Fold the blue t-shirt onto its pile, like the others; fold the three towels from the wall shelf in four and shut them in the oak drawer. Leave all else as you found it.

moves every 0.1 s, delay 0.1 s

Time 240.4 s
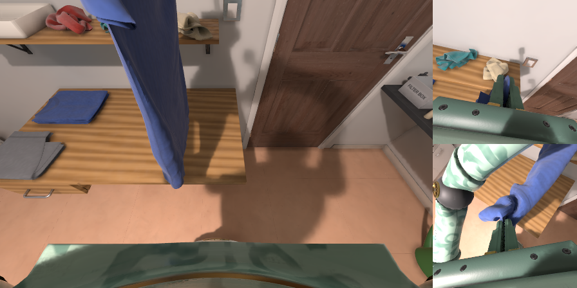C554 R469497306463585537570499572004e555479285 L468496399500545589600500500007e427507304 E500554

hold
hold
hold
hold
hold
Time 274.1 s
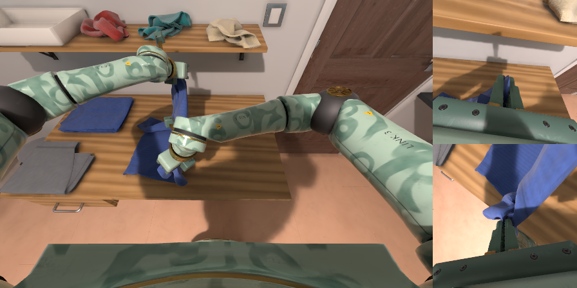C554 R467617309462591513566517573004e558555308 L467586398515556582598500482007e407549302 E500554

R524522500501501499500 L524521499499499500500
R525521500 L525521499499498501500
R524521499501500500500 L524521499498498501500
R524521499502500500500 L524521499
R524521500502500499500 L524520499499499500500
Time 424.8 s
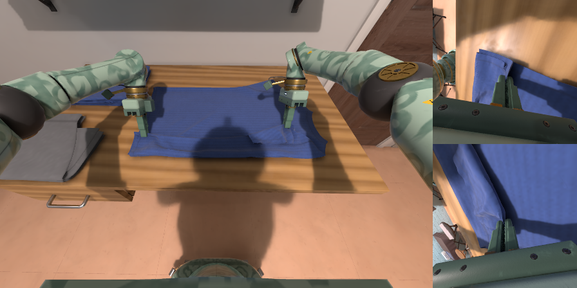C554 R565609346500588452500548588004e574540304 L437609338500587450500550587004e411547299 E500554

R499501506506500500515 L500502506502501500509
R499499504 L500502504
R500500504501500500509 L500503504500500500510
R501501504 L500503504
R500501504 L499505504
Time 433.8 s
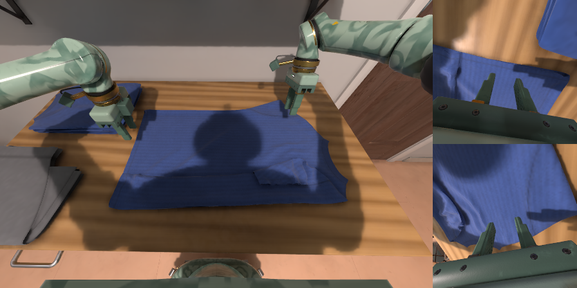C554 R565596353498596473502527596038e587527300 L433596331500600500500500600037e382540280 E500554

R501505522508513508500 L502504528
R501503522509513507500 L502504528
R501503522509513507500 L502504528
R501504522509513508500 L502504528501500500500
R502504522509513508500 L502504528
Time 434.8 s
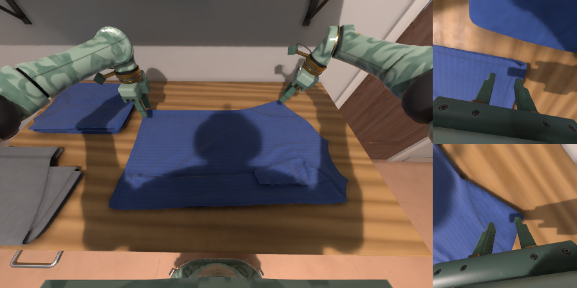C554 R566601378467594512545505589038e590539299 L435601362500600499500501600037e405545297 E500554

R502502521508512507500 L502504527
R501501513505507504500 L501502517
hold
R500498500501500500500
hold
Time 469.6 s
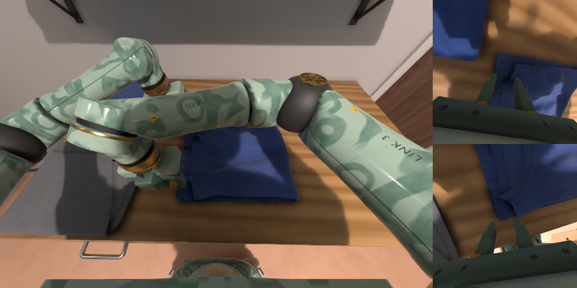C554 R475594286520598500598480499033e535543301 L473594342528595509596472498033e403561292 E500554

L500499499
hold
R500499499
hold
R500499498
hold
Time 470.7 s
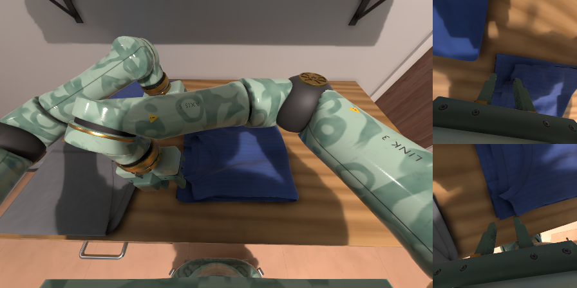C554 R475594285520598500598480499033e535543301 L473594342528595509596472498033e404561292 E500554

B506460499
B506460499
B505469500
B502485500
hold
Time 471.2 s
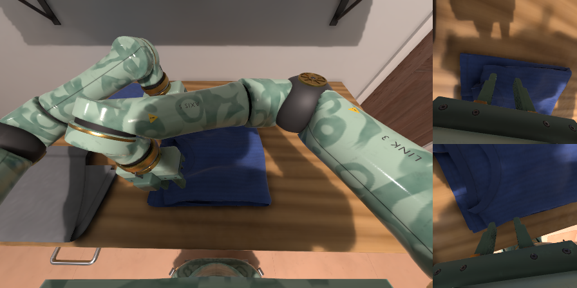C554 R475594285520598500598480499033e533543300 L472594342528596509596472498033e402560292 E500554

hold
hold
hold
hold
hold
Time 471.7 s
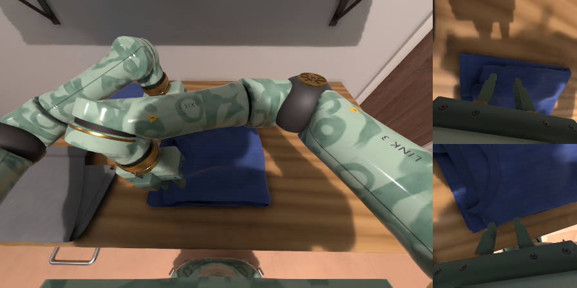C554 R475594285520598500598480499033e535543300 L473594342528596509596472498033e403560292 E500554

R517495509504498503505 L500497499505501500506
R535491519508496505511 L500495499510501501511
R543489522510496506500 L501494499511501501500
R542489522510496506505e552483508 L500495499511501501506
R541489522509495506500 L499495499511502501500
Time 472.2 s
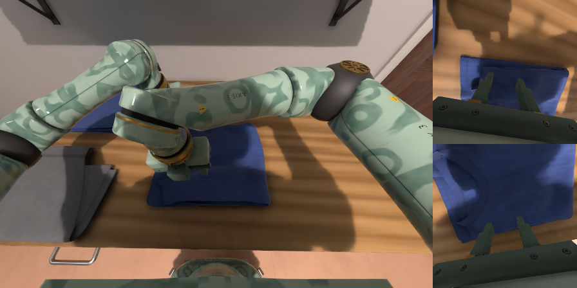C554 R489591293512598512599487502049e549541304 L473592342527594521596473493050e401562291 E500554

R542488522509495505506 L500494498511502501505
R542488522510496505500 L501494498511502500500
R539490523510496505500 L500496498512501501500
R531500530511497504500 L501501498511500503500
R522509537513498503500 L502507498510499505500
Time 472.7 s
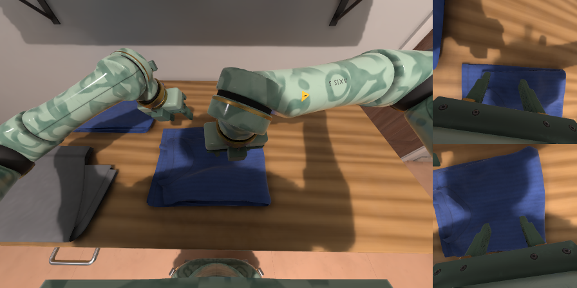C554 R511586306500595530600497509055e580534303 L473590341526588541596478485055e398564287 E500554

R518514541514498502500e527501490 L503510498510499506500
R518515542514498502500e524497490 L503509498510499506500
R518514541514498502500e522500490 L503509497510499506500
R518514541514498503500e520508490 L503509497510499506500
R517514541515498503500e517508491 L503509498510499506500
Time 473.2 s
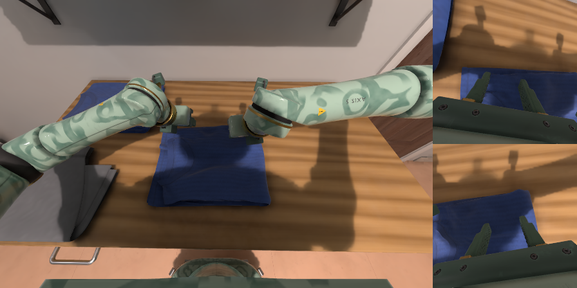C554 R521594328494585553599499513055e595536297 L474595340516581557598492484055e399569286 E500554

R516513538514498502500e509489495 L503508497509499506500
R510507524508499501500e503482498 L501505498506499504500
R504501508503500501500e501490499
R500500500
hold
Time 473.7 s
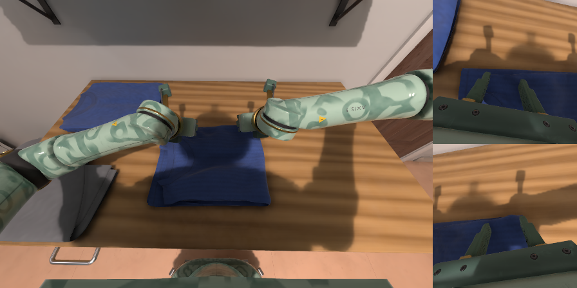C554 R527598341490575565599500515055e600533295 L475598340510575566599500485055e402573285 E500554

hold
hold
Le498494502
Le495481507
Le493472510
Le493469511
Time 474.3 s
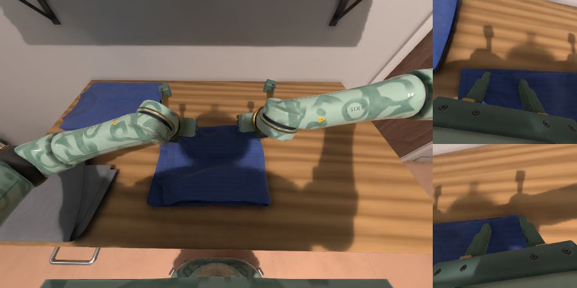C554 R527598341490575565599500515055e600533295 L475598340510575566599500485055e401570286 E500554

Le495469510
Le497468509
Le499473507
hold
hold
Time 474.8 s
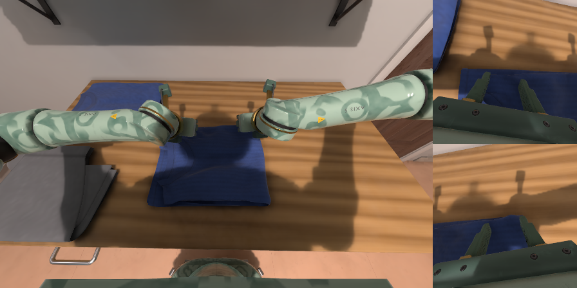C554 R527598341490575565599500515055e600533295 L475598340510575566599500485055e399554292 E500554

hold
hold
R495510499500501500500e486489507 L498510501500498500500
R491520500500503500500e472481513 L497520502500497500500
R494515500e478486509 L497516501
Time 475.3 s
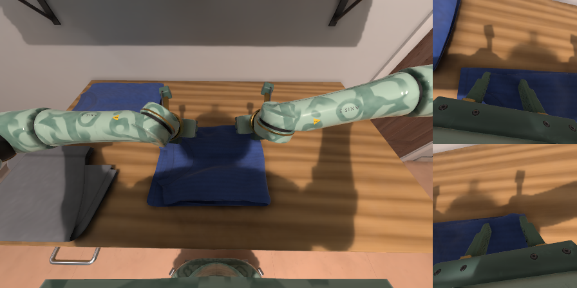C554 R525601341491575565599500514055e597531296 L474601340509575566599500487055e398554292 E500554

hold
hold
hold
L500500500
hold
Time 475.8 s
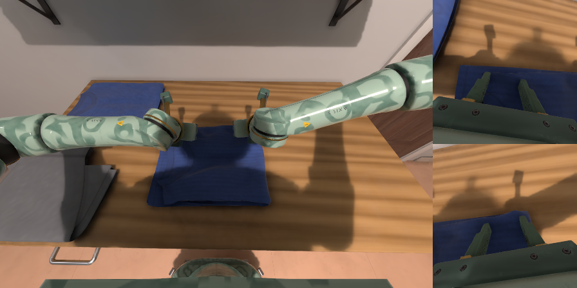C554 R524604341492575565599500512055e592527298 L474604340508575566599500488055e399556291 E500554

R500499500
L501499500
hold
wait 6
R500503500e497498501 L500503499
R500506500e493495502 L500506499
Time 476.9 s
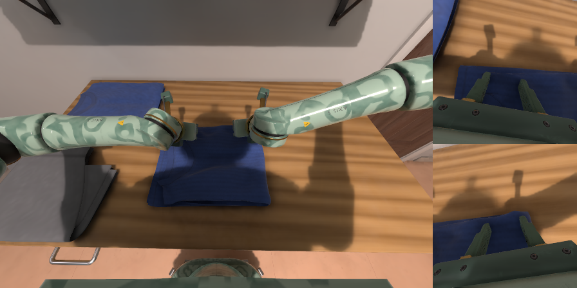C554 R524604341492575565599500512055e592528298 L474604340508575566599500488055e399556291 E500554

R500507499e490493503 L500508499
R500507499e490492503 L500507500
R500508499e489492503 L500507500
R500507500e489491502 L500506500
Re493495501 L500504499
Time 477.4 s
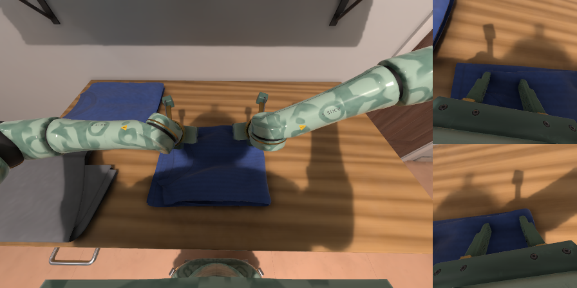C554 R524608341492575565599500512055e587524299 L474608340508575566599500488055e399558291 E500554

R500501500500500500497
R501501499500500500490
R500500500500500500505
R500499500500500500509
hold
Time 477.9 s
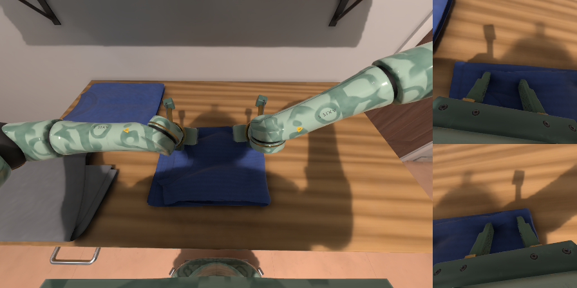C554 R525609341492575566599500512054e586523300 L474609341508575566599500488055e400559291 E500554

hold
hold
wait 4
R500501499e496498501 L500502500
R500502500e496497501 L500503500
R500502500e496498501
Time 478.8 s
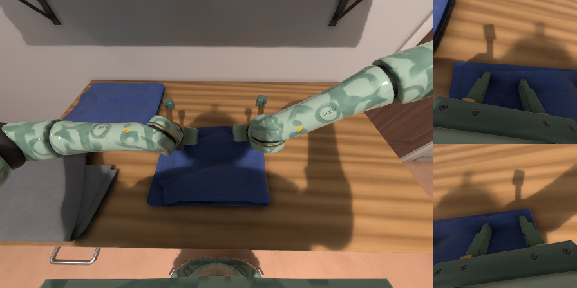C554 R525609341492575566599500512055e585522300 L474609341508575566599500488055e400559291 E500554

Re498499500
hold
hold
hold
hold
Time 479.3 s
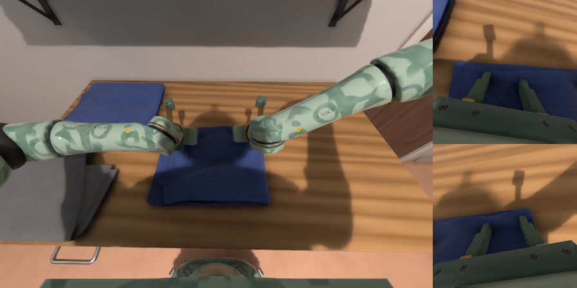C554 R525610342492575566599500512055e584522300 L474609341508575566599500488055e400559291 E500554

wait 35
R500500501 L500502501
R500500508 L500502508
R500500516 L500502516
R500501520 L500502520
R500501521 L499502521
R500500521 L499502521
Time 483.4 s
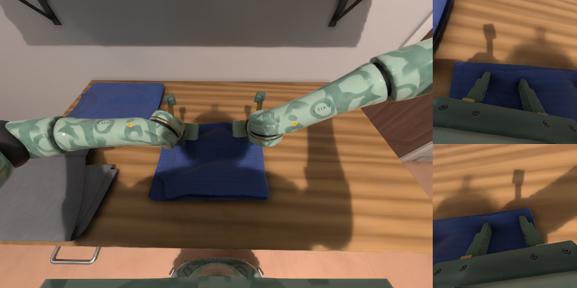C554 R525610347492575565599500512055e584523301 L475609346508575566599500488055e401559292 E500554

R500500521 L499502521
R500501520e495501502 L500502522
R500501519 L500502520
R500500512 L499502513
hold
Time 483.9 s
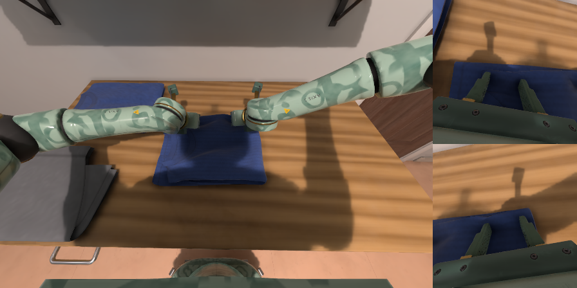C554 R524610358492575566599500512055e583524301 L475609357508575566599500488055e404557294 E500554

hold
hold
hold
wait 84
R500501510 L500502510
R500501520 L500502520
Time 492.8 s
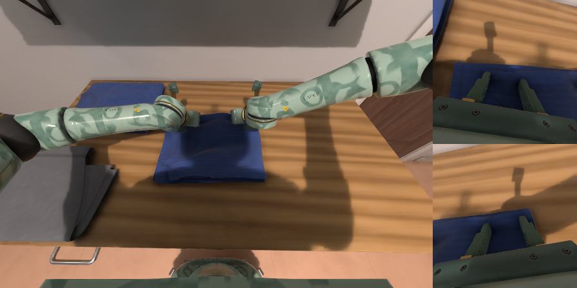C554 R524610359492575566599500512055e582524301 L475609358508575566599500488055e404557294 E500554

R500501524 L499503524
R500500523 L499502524
R500500522 L499502524
R501500523e490503503 L499502524
R500500523 L500502524
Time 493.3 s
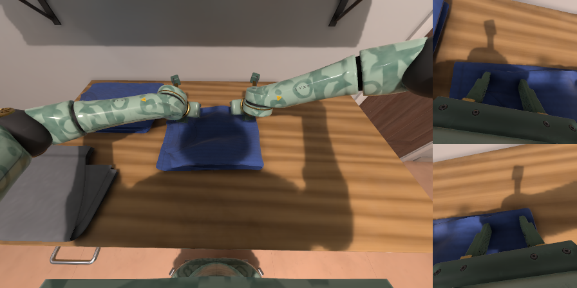C554 R524610370492575565599500512055e580527303 L475609369508575566599500488055e409557297 E500554

R500500523 L499502524
R500501523 L500502524
R500500521 L500502522
R500500513 L499502514
hold
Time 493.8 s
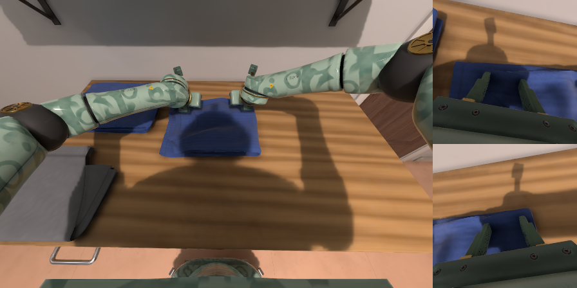C554 R525610382492575565599500512055e574530304 L475609381508575565599500488055e416556299 E500554

hold
hold
hold
hold
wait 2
R500500509 L499502510
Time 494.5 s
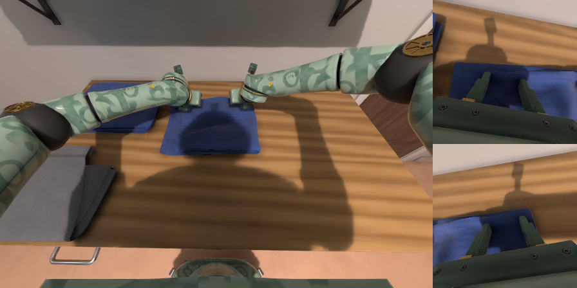C554 R524610383492575566599500512055e574531304 L475609382508575566599500487055e416556300 E500554

R500500518 L499502518
R500501522 L500502522
R500501521 L500502522
R501500520 L499502521
R500501520 L499502521
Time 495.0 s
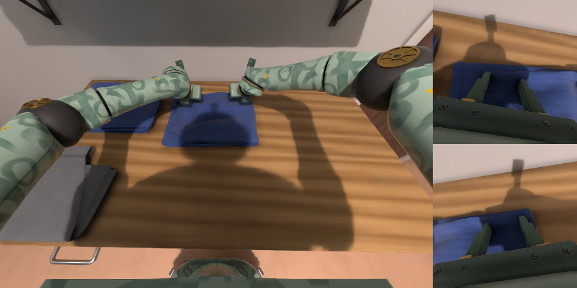C554 R524610393492575566599500512055e569535305 L475609392508575565599500488055e423556302 E500554

R500500522 L499502522
R500501522 L500502522
R500501521 L500502523
R500501519 L499501521
R500501511 L499502512
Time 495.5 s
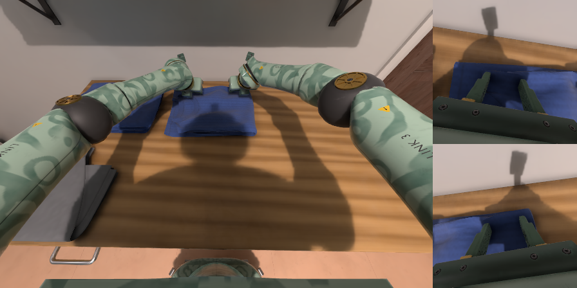C554 R524610404492575566599501512055e558545305 L475609403508575565599500487055e437555303 E500554

L499502504
R501501501500500499500
hold
hold
R500500500
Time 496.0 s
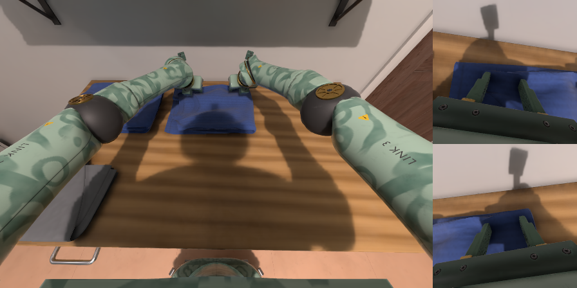C554 R525610406492575566599500512055e552550304 L475609405508575565599500487055e443555304 E500554

hold
hold
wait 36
R497490492499499500492 L499494499501499500492
R495479483499497500500 L499487497
R495473477498496500490 L499481496501499500490
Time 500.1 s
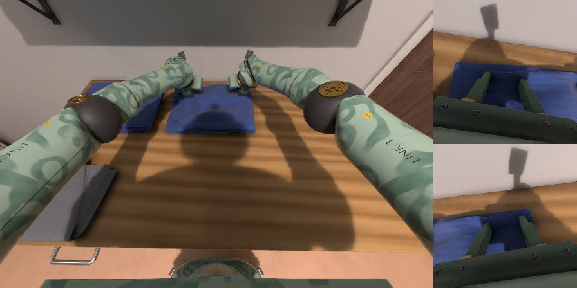C554 R524608405492575565599500513048e555546304 L475608405508575566599500488055e441555303 E500554

R494468471498496500500 L499477494501499500490
R493468471497496499500 L498477494501499500494e483486502
R496480481498497499500 L499485496501499500500
R499493493
hold
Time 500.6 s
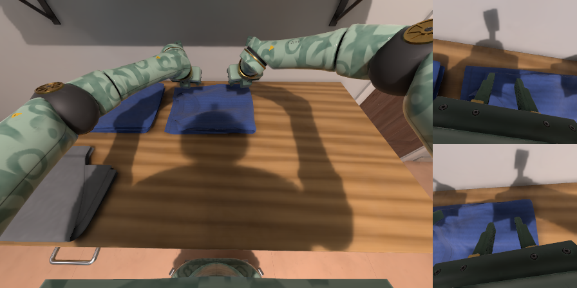C554 R521595393488577562598499519038e569527304 L474598403507573568599500490039e433549304 E500554

hold
hold
hold
hold
B500502500
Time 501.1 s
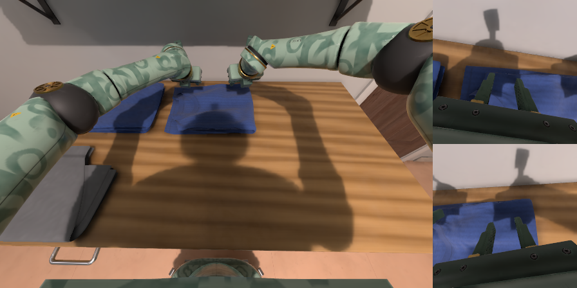C554 R521594392488578562598500519038e570527304 L474598403507574567599500490039e433549304 E500554

B502510499
B505521498
B506527498
B505521499
hold
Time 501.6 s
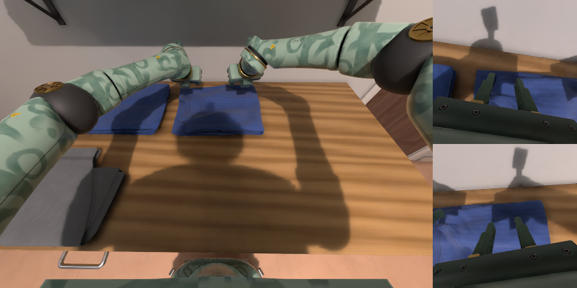C554 R522595392488578562598499520038e572527303 L474598402507574567600500490039e435549303 E500554

R503499499500500501500
hold
R499499499
hold
hold
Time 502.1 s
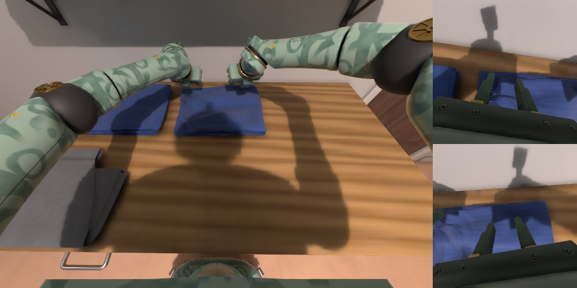C554 R521594392488578562598500520038e570527304 L474598402507574567599500490039e433549304 E500554

hold
R484501487498501500500 L497500500
R468503474496501500500 L494501500500499500500
R461503469496501500500 L492501500
R462504469496502500500 L493500500499499500500
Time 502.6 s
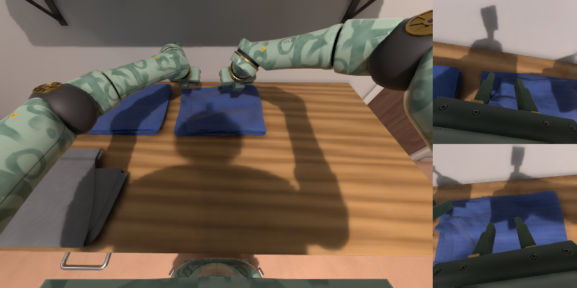C554 R513595385488580559598501518038e567525304 L472599403506574567600500491039e432549304 E500554

R463504470495502500500 L493501500
R462504470495501500500 L493501500500499500500
R462504470496501500500 L493501500500499500500
R462504469496501500500 L493500501
R463504470495501500500 L493500501500499500500
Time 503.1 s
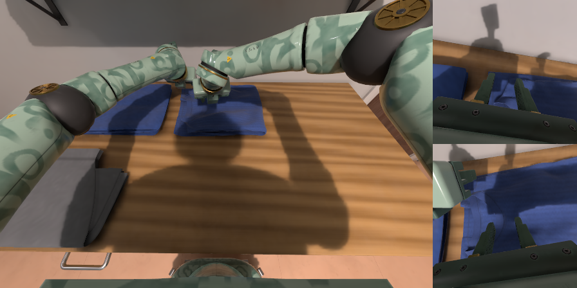C554 R492598369490584553599502515038e555523304 L469599403505574567600500492039e431550304 E500554

R463504470495502500500 L493501500
R463504470495502501500 L494501500499499500500
R462504469496501501500 L494501500499499500500
R464504470496501500500 L494500500500499500500
R466503472496501500500 L493500500500499500500
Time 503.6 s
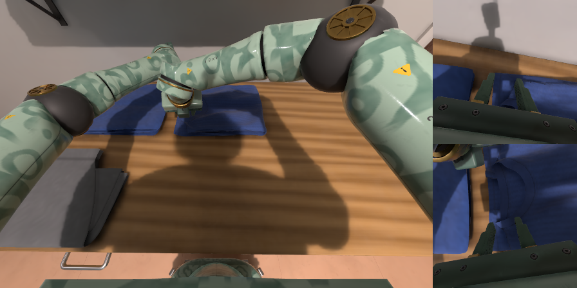C554 R471600353491588546599504512038e540523301 L465600404504575566600500494039e430550304 E500554

R478502483497501500500 L496500500
R493500494
hold
hold
hold
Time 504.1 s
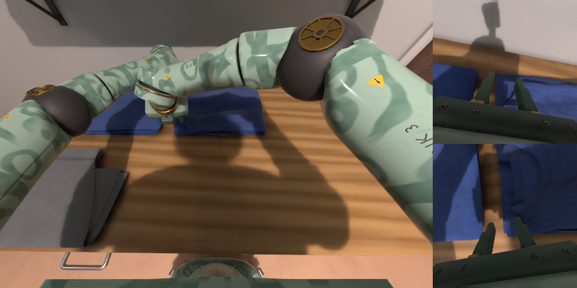C554 R464601347491590543599504511038e531525299 L463601404504575566600500495039e429550304 E500554

hold
L500499499
L499499499
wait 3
R501514497501501495500e491515499 L500512502500501497500
R501526494501502490500e482525495 L500523504499502493500
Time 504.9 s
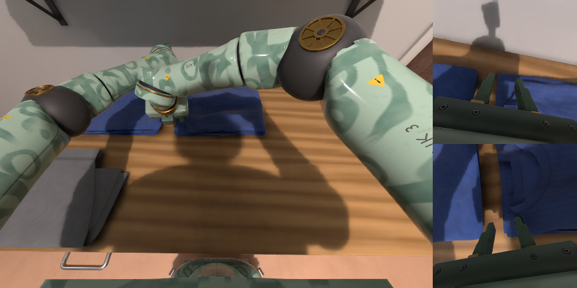C554 R464601347491590543599504511038e532525299 L463601404504575566600500495039e429550303 E500554

R500520495501502492500e485519495 L500518503
L500505500
hold
hold
hold
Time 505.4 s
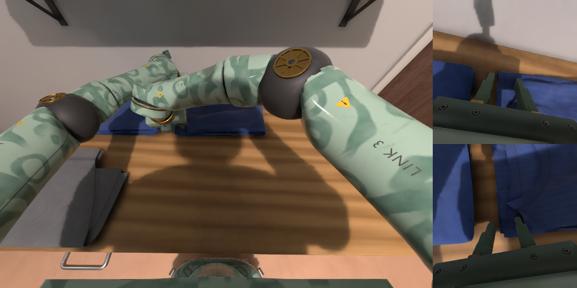C554 R464608346501590544599494509038e527532297 L463607405509575565600494493039e431554303 E500554

hold
R500503499 L500502500
R500507499 L500506500
R500509500e501512501 L501508499
R500508500e502512501 L501507499
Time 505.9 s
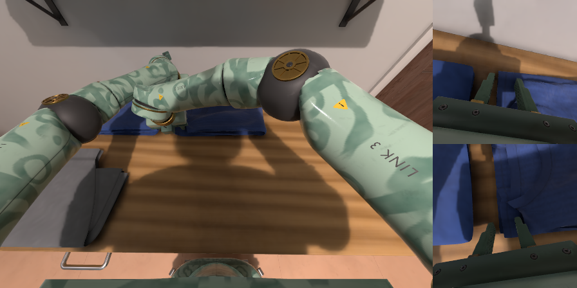C554 R464610346501590544599494509038e526533297 L463609405509575565600494493039e432555303 E500554

Re501507501 L501504499
hold
R500501500 L500503500500501500500
hold
hold
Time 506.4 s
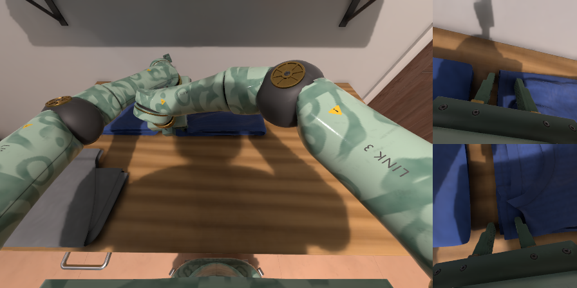C554 R464612346501590544599494509038e527537298 L463610405510575566599493493039e432556303 E500554

hold
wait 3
R501501500499500500494 L501502499499500500493
R502501500499500500488 L502502499499500500487
R503501500 L502502500
R503502500500500500490 L502502500500500501490
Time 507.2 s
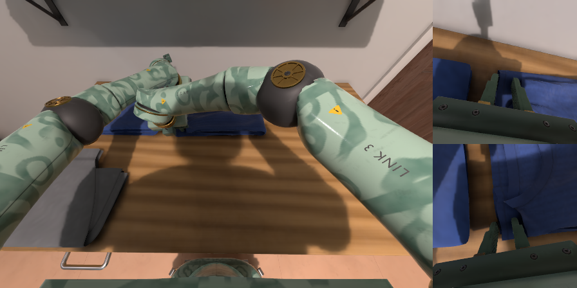C554 R465612346502590543599494509026e527537298 L464610405511575565599492492026e432556303 E500554

R503501500500500500490 L503502500500500501490
R503502500500500500495 L502503500500499501495
R503502500 L503503500
R503502500500500500495 L503503500499500500495
R503502500 L503503500
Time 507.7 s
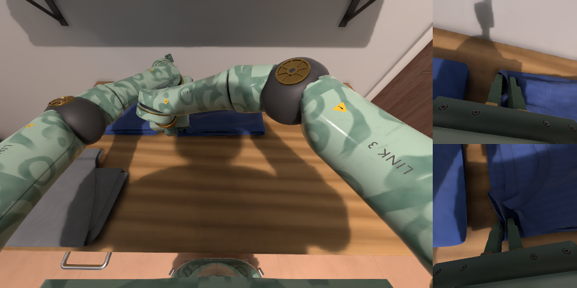C554 R466612346501590544599494509012e529536299 L465610405510574566600493493012e434556303 E500554

R503502500 L502503499
R503502500499500500495 L503503499
R504502500 L503503500
hold
R501500500 L502501499
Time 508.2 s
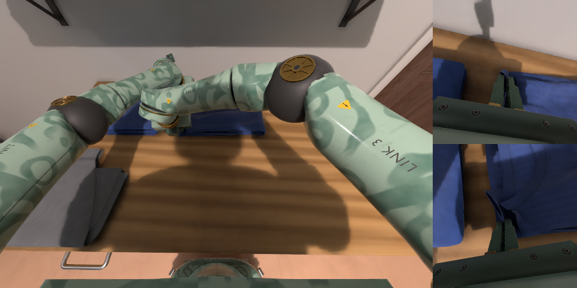C554 R467612346501590544599494509003e530535299 L466610405510575566600493493006e435556303 E500554

R499489500 L500492499
R497479500 L498483500
R497483499 L497485499500500500495
L499494498
R500499499 L500499500
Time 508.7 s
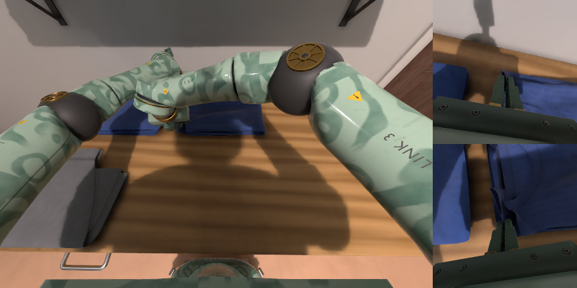C554 R467606346501590543599494509003e530532299 L466605405510575565599493493003e432553303 E500554

hold
hold
hold
R500500500
hold
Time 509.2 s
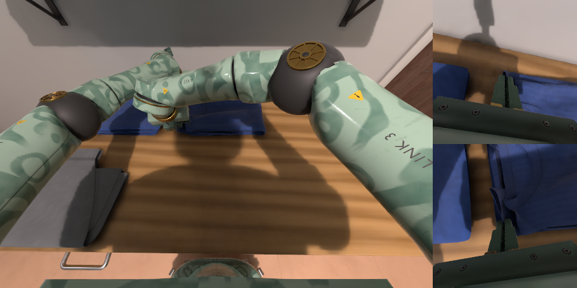C554 R467606345501590543599494509003e530531299 L466605405510575565599493493003e432553303 E500554

hold
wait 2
R498491499500500502500 L498492499501500501500
R495482498500499503500 L496485500
R494478498500499503500 L494481500501499501500
R495479498500499504500 L494482499501499502500
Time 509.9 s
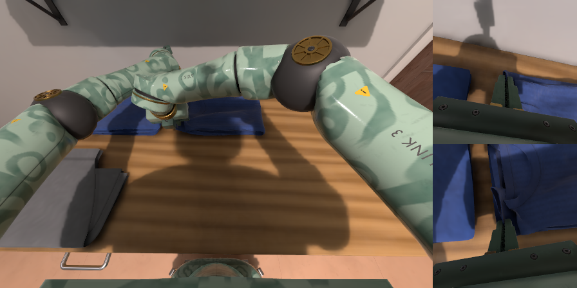C554 R466602345499590544599496510003e531529299 L465602405509575566600494493003e430552303 E500554

R495480498500499504500 L495482500
R495481498499499503500 L495482500501500501500
R497488498500500502500 L496489499
R499495499500500501500 L499496500
hold
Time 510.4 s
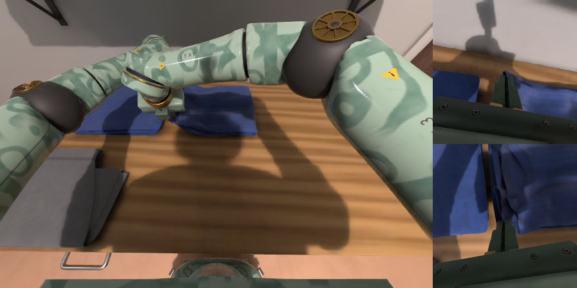C554 R463593345494590543599502511003e533524299 L462594405507574567600496493003e426548303 E500554

hold
hold
L500499499
hold
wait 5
B500504500
